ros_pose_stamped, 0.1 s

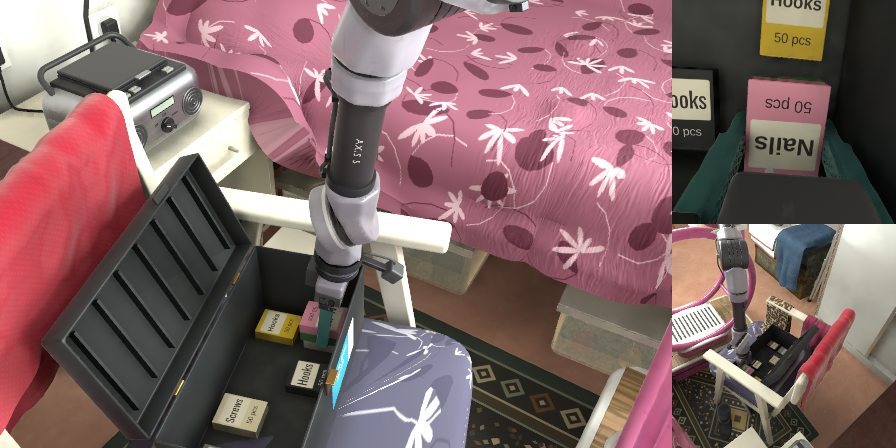R 44 -636 456, 1 -13 -99, -94 -33 4, 52. Camera 612 -212 1269, -62 -44 -65, -57 82 -1
pose: {position: {x: 0.0444, y: -0.6363, z: 0.4556}, orientation: {x: 0.815, y: -0.576, z: 0.041, w: 0.052}}
gripper: {position: 0.0516}

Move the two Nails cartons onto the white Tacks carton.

pose: {position: {x: 0.0430, y: -0.6352, z: 0.4507}, orientation: {x: 0.815, y: -0.576, z: 0.042, w: 0.055}}
gripper: {position: 0.0500}
